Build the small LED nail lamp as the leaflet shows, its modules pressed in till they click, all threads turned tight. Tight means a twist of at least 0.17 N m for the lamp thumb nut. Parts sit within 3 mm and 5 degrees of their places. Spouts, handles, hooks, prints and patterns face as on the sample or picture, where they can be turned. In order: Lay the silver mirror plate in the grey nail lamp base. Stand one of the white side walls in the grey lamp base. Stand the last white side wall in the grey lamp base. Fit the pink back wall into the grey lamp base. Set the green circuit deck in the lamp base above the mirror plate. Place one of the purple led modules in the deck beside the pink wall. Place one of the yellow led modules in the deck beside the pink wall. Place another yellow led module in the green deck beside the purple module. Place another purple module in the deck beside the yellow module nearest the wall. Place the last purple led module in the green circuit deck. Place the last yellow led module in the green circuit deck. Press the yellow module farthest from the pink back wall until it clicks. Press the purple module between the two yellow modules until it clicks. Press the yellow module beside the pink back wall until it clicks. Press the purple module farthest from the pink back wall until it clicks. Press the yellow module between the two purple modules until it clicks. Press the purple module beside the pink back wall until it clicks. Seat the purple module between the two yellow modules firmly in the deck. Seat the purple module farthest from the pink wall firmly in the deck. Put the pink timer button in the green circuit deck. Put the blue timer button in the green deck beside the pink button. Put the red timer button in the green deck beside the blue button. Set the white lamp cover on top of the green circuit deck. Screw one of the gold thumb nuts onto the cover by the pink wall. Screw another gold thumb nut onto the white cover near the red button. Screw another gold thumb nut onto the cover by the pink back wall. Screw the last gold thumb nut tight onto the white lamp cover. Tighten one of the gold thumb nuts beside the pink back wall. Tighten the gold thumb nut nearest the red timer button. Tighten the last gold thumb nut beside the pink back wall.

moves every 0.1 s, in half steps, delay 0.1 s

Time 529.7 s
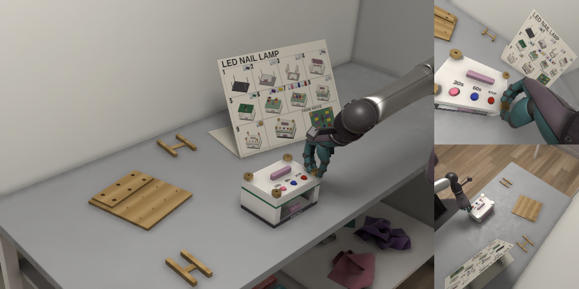C529 R571695569500600500459500591016t512531624i524560625m506563625r490541557l479541552e655631597

R500490498t498498500i500502500m500502500
R500490498t499496500i500504500m500504500
Ri500504499
Ri500503500
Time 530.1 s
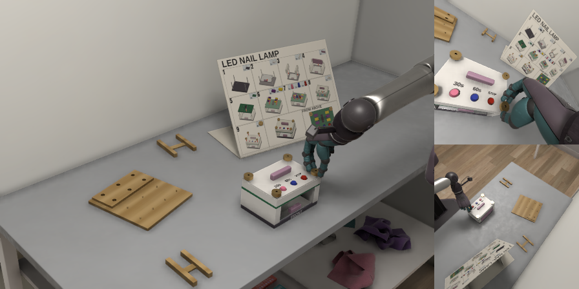C529 R571695569500600500459500591021t510528624i524563625m506566625r490540558l478540552e654630597

R502498500t502498500i500503500r500500502l501500502
R502498500t503499500l501499505
Rt504499500r500501505
Ri500501500r500500504
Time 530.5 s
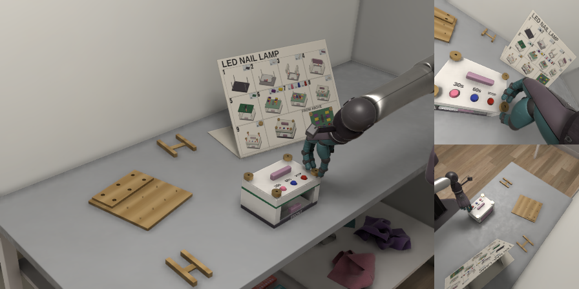C529 R571694569500600500459500591026t511526624i524566625m506568625r490540559l479540553e654630597

R504498501500480500500r500499503l500500502e525486503
R507498503500442500500t501500501r500499503l500500502
R511500504500408500500e599422506
R509498504500386500500l500500502e609400503
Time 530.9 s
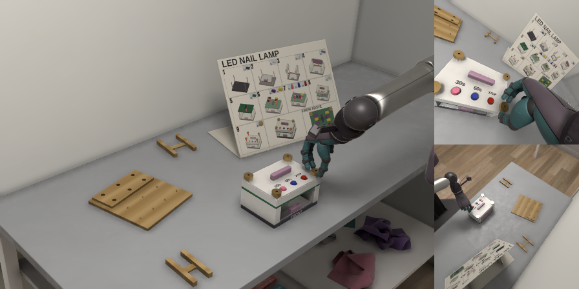C529 R571694569500600500450500587027t514526624i524567625m506568625r490540564l479539558e658628598

R509500502500398502500t501506500i500491501m500495500r500501501
R504504499500432502500
R502508500t500506500i499495500m500495500
R502508498t500500499i499500499m500495500
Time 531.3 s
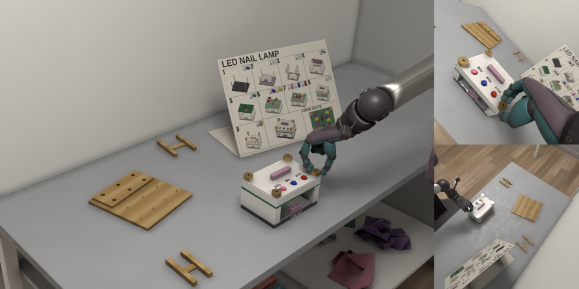C529 R572694570500600500413500549020t515529625i525564627m506565625r490540566l479539559e671614598

R502504498500504500500m500495500
R502502498500522500500t501511497i499490498m500497498r500500499l500500499
R499502494500540500500t502520494i498485496m499493496r500500497l500500497e476550501
R498502492500558500500t503527491i497482495m499489495l501500497
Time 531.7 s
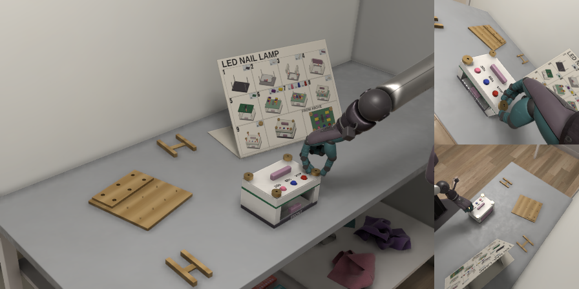C529 R572695570500600500412500547019t515529624i524564626m506562626r490540566l479539559e671614598

R496500493500568500500m499489495r500500497e447578499
R497500495500574500500r500500497l501501498e432574495
R497500496500572500500t509525491m500489495l501501498
R499500496500564500500t512526491i497486495r499500497l500500498e435558491
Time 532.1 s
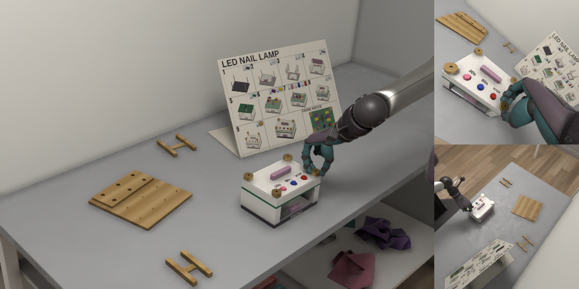C529 R571695569500600500429500570015t510531624i524561626m505562625r491540562l479539556e664624598

R499500496500550500500t514526491r499500497l500500498
hold
R499500496502516500500t516526491m500488495r500501497l500501498
hold
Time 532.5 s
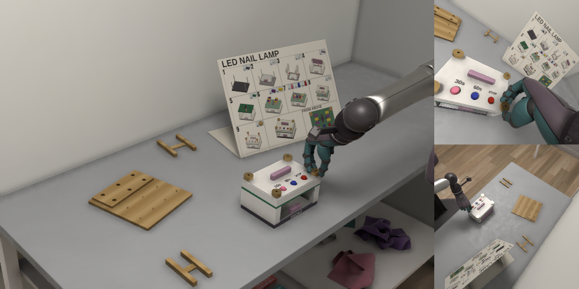C529 R571695569500600500457500590015t509531624i525559626m506563625r490540559l479540553e656632597

hold
Rt514526490m499486494r500501499l500501499
Rt511520494i498491497m499489496
R502496498t503507499i499497499m500496499
R500492498t499499500i500501500m500501500r500499500l500499501
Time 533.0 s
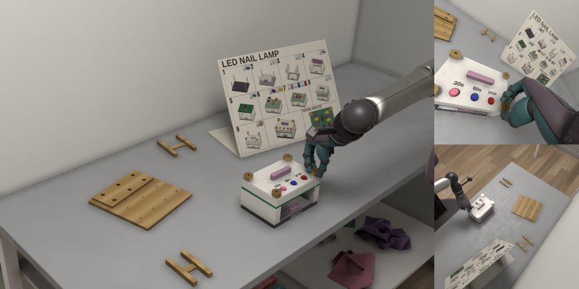C529 R571695569500600501459500591015t511531624i525559626m506563625r490542556l478541552e655632597

R502490500t499497500i500503500m500503500
R502490500t500495500i500505500m500505500
Rt503495499i500509499m500506499r500499502l500500502
Rt504497500i499507500m500503500r500500506l501500503
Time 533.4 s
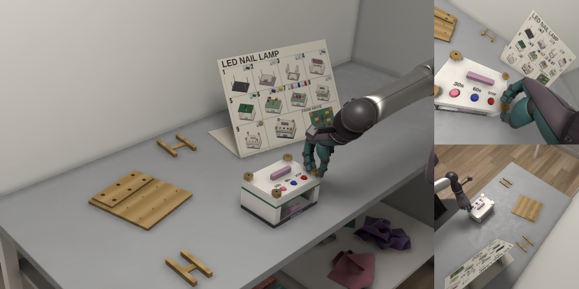C529 R571694569500600500459500591022t510528624i525562626m506567626r490541557l478540552e655632597

Rt504499500i499504500m500499500r500500505l501499503
Ri499500500r500500503l501498503
Rt501501500r500500502l501498503
Rr500500502
